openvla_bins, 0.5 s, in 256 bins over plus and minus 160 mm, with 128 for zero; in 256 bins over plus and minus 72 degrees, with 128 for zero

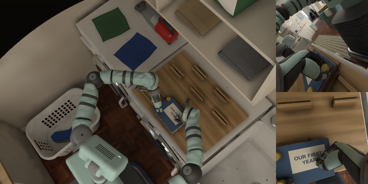R 211 144 1619, -64 0 77, 68 46 57, 0, tips 12 31 103, 18 39 104, 4 36 103. L 109 85 1655, 14 36 92, -38 -84 38, 21, tips 15 -22 104, 20 -56 105, 5 -56 105. Base. Camera 2485, -13 -36 -92

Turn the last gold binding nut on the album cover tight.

127 128 128 128 128 128 0 128 128 128 128 128 128 128 128 128 127 127 128 115 91 36 85 128 130 128 128 127 128 128 125 128 128 128 128
